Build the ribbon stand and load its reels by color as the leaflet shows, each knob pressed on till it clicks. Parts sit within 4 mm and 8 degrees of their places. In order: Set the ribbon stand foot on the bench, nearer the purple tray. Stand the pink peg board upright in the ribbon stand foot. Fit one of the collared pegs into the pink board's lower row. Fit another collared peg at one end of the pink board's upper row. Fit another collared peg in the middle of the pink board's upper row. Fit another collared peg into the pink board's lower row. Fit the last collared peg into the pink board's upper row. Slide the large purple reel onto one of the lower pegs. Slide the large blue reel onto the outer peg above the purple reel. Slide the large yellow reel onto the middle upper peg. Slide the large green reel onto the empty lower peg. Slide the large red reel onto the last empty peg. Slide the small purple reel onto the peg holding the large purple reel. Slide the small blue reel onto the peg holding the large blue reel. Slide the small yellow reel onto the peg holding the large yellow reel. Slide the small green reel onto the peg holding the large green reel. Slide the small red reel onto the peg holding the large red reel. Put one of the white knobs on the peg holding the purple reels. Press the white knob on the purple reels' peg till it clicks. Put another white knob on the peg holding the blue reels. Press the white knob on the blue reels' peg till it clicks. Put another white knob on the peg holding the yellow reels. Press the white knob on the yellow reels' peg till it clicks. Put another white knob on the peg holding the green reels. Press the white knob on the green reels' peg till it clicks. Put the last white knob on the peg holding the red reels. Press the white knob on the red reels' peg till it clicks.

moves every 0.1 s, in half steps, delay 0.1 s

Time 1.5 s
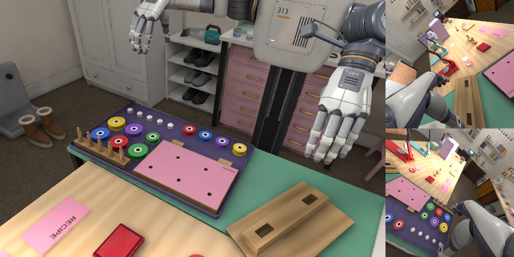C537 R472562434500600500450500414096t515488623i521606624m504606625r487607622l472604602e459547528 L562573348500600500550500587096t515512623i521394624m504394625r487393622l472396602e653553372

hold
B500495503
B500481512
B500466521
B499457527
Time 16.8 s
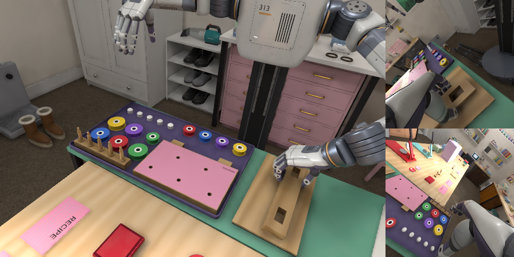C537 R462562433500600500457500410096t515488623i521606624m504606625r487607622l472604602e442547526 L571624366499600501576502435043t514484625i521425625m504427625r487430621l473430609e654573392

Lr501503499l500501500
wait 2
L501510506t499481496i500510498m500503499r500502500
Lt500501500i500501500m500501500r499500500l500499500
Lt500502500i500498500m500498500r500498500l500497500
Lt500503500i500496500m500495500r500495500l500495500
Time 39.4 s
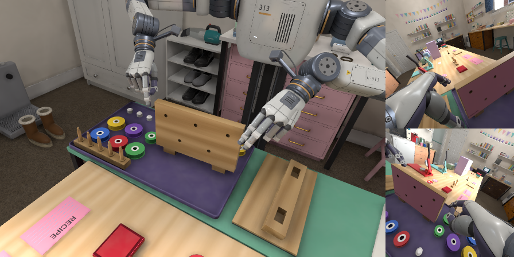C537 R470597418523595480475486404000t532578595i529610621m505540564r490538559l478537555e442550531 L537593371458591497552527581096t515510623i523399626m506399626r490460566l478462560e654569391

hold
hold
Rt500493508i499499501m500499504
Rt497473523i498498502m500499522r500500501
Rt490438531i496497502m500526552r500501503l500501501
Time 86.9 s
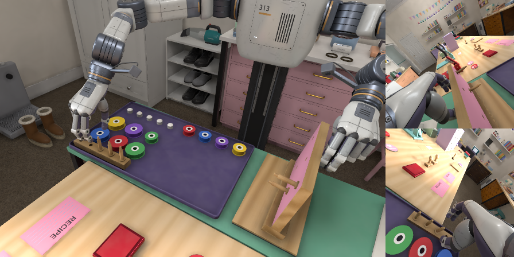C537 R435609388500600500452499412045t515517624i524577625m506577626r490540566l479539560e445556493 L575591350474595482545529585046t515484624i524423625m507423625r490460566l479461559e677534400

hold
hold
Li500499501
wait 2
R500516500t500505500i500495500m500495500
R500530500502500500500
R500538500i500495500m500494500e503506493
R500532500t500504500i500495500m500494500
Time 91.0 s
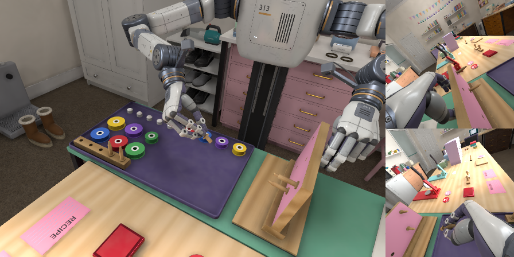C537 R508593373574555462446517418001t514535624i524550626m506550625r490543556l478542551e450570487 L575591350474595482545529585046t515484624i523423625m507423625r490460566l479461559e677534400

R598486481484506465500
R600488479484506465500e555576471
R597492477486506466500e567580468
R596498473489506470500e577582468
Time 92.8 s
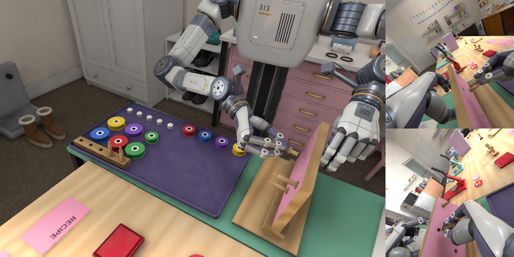C537 R552592360586514450448526418001t515535624i523550626m506551625r490543556l478542551e480600470 L575591350474595482545529585046t515484624i524423625m507423625r490460566l479461559e677534400

R506500492t503507498i500500499r500499502l501500502 Li499500501
R504500493i500500499
R507500494i500500499l501499501
R507502496i500500499r500500501l500499501
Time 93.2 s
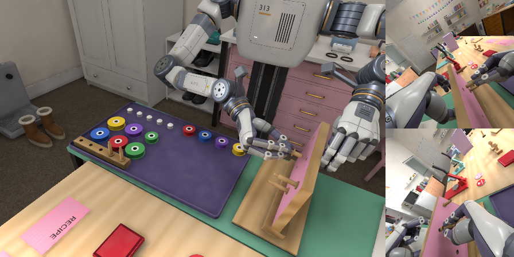C537 R554592358586514452450526417001t515535624i524551626m506551625r490542558l479542552e481599469 L575591350474595482545529585046t515484624i523423626m507423625r490460566l479461559e677534400

Rt502506498i500500499
R504500499 Li501500499
hold
hold
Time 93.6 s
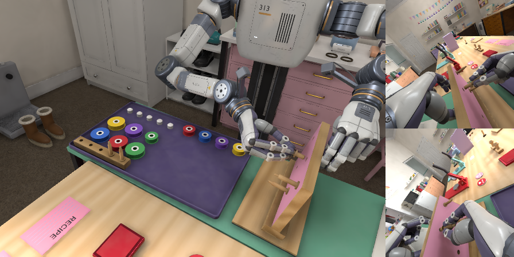C537 R555592357586514452450526417001t515534624i524550626m506550625r490542559l478541553e482600468 L575591350474595482545529585046t515484624i523423626m507423625r490460566l479461559e677534400

Rr500499501
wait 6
R500502498502498501500
R501502498
hold
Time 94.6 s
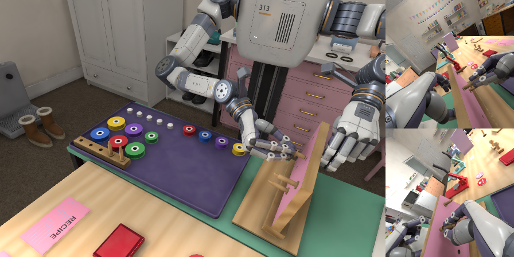C537 R555592357587514452450526417001t515534624i524550626m506550625r490541560l478541553e481599468 L575591350474595482545529585046t515484624i524423625m507423625r490460566l479461559e677534400

hold
Li500500501
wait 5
R502500500500500502500
Li500500499
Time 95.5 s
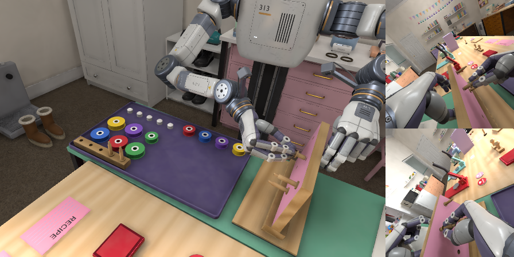C537 R556593357587515453450526417001t515534624i524550626m506550625r490541560l478541553e481599467 L575591350474595482545529585046t515484624i524423626m507423625r490460566l479461559e677534400

R503500497
R503500497 Li500500499
R505500497
R503500497
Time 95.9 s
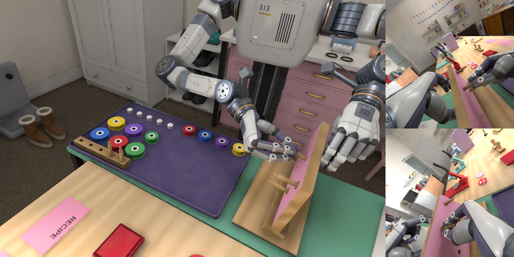C537 R556593357587516453450526417001t515534624i524550626m506550625r490541560l478541553e482598466 L575591350474595482545529585046t515484624i524423625m507423625r490460566l479461559e677534400

R505500497
R505500497
hold
hold
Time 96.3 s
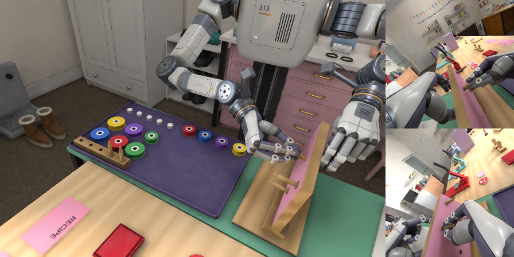C537 R557593356587516453450526417001t515534624i524550626m506550625r490541560l478541553e483599466 L575591350474595482545529585046t515484624i523423625m507423625r490460566l479461559e677534400

Li501500501
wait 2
R504502499
R507502496
R511502493
R511502493
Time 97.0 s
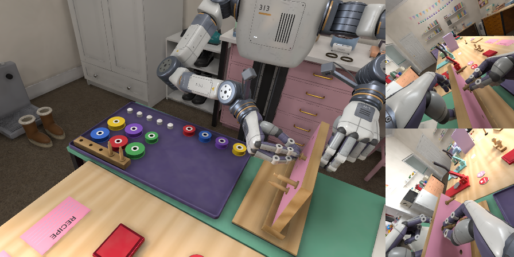C537 R558593356587515453450526417001t515534624i524550626m506550625r490541560l478541553e484599465 L575591350474595482545529585046t515484624i524423626m507423625r490460566l479461559e677534400

R509502494 Li499500499
R507500496
R505500497
Li500499500
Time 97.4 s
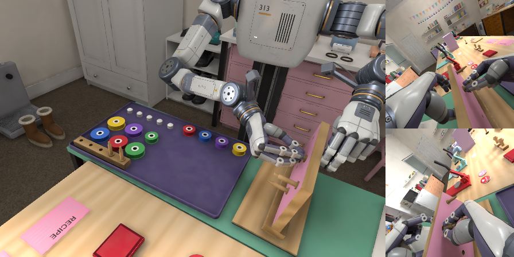C537 R560593354587515453450526417001t515534624i524550626m506550625r490541560l478541553e486599464 L575591350474595482545529585046t515484624i523423625m507423625r490460566l479461559e677534400

hold
hold
Rt501503499m500500499
Rt500499500m500499500
Rt500498500i500502501m500502500 Li501499501
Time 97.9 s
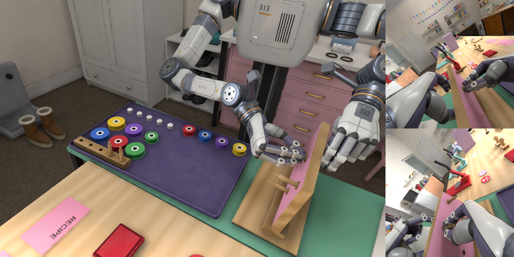C537 R560593354587515453450526417001t515534624i524550626m506550625r490541560l478541553e486599464 L575591350474595482545529585046t515484624i523423625m507423625r490460566l479461559e677534400

Rt500496500i501505501m500505500
Rt500490500i500515501m500515501r500500502l500500501
R500500502t500479500i500528498m500528500r500499503l500500503 Li501500500
Rt500485500i500525499m500521500r500498503e498498500
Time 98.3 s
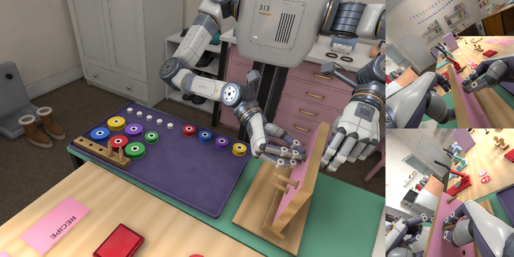C537 R560593354587515453450526417010t515529624i524554627m506556625r490541560l478541553e486599464 L575591350474595482545529585046t515484624i524422626m507423625r490460566l479461559e677534400

Rt500493500i500516499r500499503l500500503
Rt500501500i500504500
Rr500500502l500500502
Rr500500502 Li500501499
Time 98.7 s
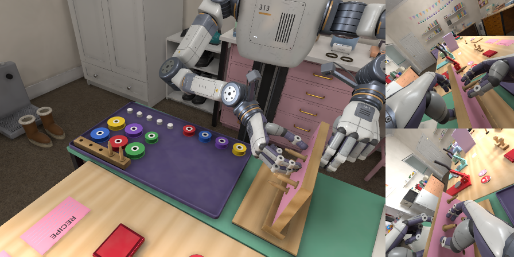C537 R560593354587516453450526417045t515516624i524577625m506577625r490540564l478540557e486599464 L575591350474595482545529585046t515484624i524422626m507423625r490460566l479461559e677534400

Rl501499502
R489498507
R469494517
R447492529500500502500e450486530
R428492535501500506500e431472537
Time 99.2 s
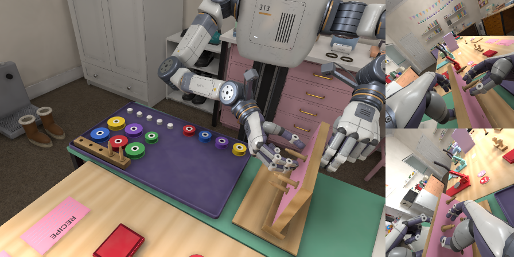C537 R558593356587516453450526417045t515517624i524577625m506577625r490540566l479539559e483599466 L575591350474595482545529585046t515484624i524423625m507423625r490460566l479461559e677534400

R414494534506498515500 Li500499501
R404498528510496524500
R401502523512494532500
R402504521513492536500e428408525
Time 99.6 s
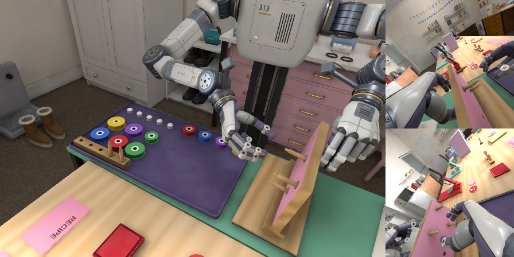C537 R541592363585526454448524418045t515517624i524577625m506577625r490540566l479539559e468590473 L575591350474595482545529585046t515484624i524422626m507423625r490460566l479461559e677534400

R400504521515492538500
R398504520515492538500
R400504519515494538500
R402504519515494538500
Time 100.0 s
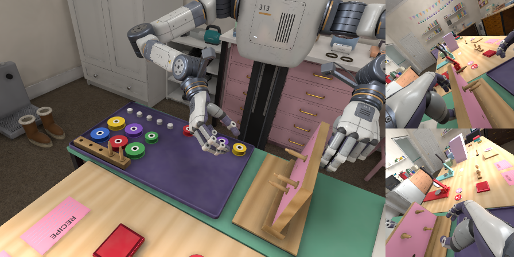C537 R520594367577551462447518417045t515517624i524577625m506577625r490540566l479539559e455573478 L575591350474595482545529585046t515484624i524422626m507423625r490460566l479461559e677534400

R406504520514492536500
R404504518514492536500e480454519 Li500501499
R404506518514494536500e483456516
R404506518515494538500
